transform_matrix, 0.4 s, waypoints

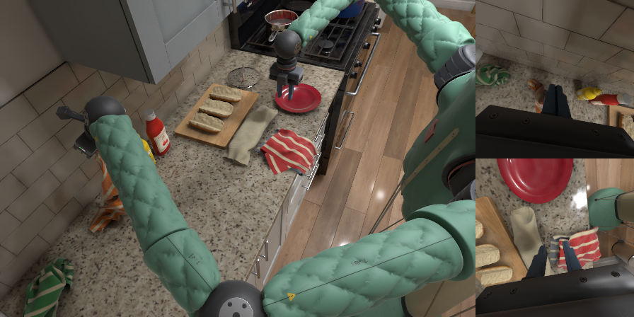R 613 -237 613, 0 0 -100, -99 14 0, 31. L 1031 300 765, 63 -4 -77, -6 -100 0, 2. Base. Camera 411 681 1366, 27 -58 -76, -94 -33 -8
right matrix: -0.144 -0.990 0.001 0.613 -0.990 0.144 0.003 -0.237 -0.003 -0.001 -1.000 0.613; gripper: 0.031
left matrix: 0.771 -0.062 0.634 1.031 -0.050 -0.998 -0.036 0.300 0.635 -0.004 -0.772 0.765; gripper: 0.002
base: 0.000 0.000 0.000

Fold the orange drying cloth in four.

right matrix: -0.144 -0.990 0.001 0.613 -0.990 0.144 0.003 -0.238 -0.003 0.000 -1.000 0.612
left matrix: 0.771 -0.063 0.634 0.980 -0.050 -0.998 -0.038 0.304 0.635 -0.003 -0.773 0.840; gripper: 0.000
base: 0.000 -0.001 0.001
